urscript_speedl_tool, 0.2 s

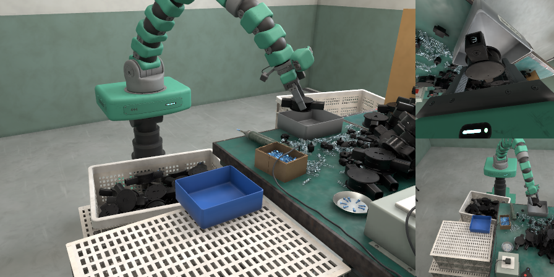R 321 369 1157, 48 87 -13, 27 0 96, 75. Camera 473, 0 40 92, 100 0 0

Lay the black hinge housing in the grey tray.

speedl(in_tool([-0.023, 0.056, 0.014, -0.03, -0.01, -0.07]), a=5)
rq_move(104)
